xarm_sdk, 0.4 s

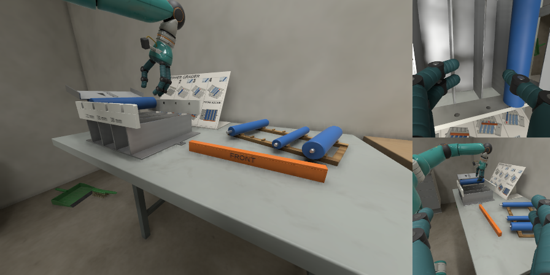R 329 -207 1064, 26 96 -7, 97 -26 4, 126, tips 0 -75 146, 12 74 147, -12 74 147. L 493 514 940, -24 33 -91, -6 93 35, 57, tips 0 38 145, 12 -37 147, -12 -37 147. Base. Head 34 17. Camera 168 52 917, 79 54 -30, 56 -83 0
right.set_servo_cartesian([328.8, -207.3, 1063.9, 151.6, -85.5, 103.3])
right.set_gripper_position(850)
right.move_thumb(0.0, -74.9, 145.6)
right.move_index(11.5, 73.6, 146.7)
right.move_middle(-11.5, 73.6, 146.7)
left.set_servo_cartesian([492.5, 514.3, 939.6, 158.8, -11.8, -171.6])
left.set_gripper_position(387)
left.move_thumb(0.0, 37.7, 145.0)
left.move_index(11.5, -36.9, 146.6)
left.move_middle(-11.5, -36.8, 146.6)
base.move(0.0, 0.0, 0.0)
head.move(34.3, 17.5)

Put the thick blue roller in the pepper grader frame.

right.set_servo_cartesian([328.8, -207.2, 1064.0, 151.6, -85.4, 103.3])
left.set_servo_cartesian([511.8, 413.0, 946.4, 168.4, -9.2, -176.6])
left.set_gripper_position(389)
left.move_thumb(0.0, 37.8, 144.9)
left.move_index(11.5, -37.5, 146.7)
left.move_middle(-11.5, -37.2, 146.7)
base.move(0.0, 0.1, 0.0)
